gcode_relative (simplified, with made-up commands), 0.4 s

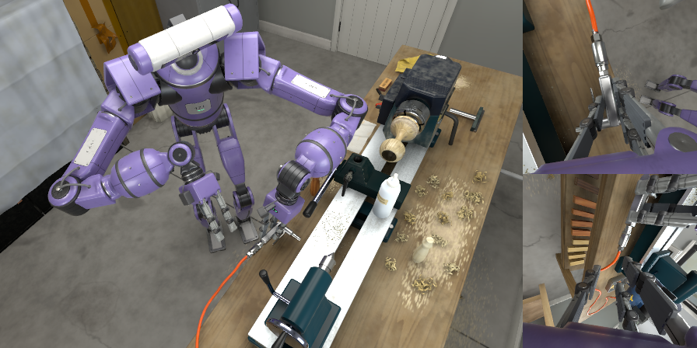R 551 -33 149, 69 19 -70, 51 56 65, 36. L 563 123 75, 5 -29 -96, -84 -53 12, 22. Camera 1079 -8 1050, -60 13 -79, 28 96 -6

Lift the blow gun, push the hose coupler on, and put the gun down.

T1 G91 G1 X0.0 Y-1.0 Z0.0
T2 G91 G1 X15.9 Y-0.4 Z-37.6 A9.5 B-0.9 C1.0 S0.0
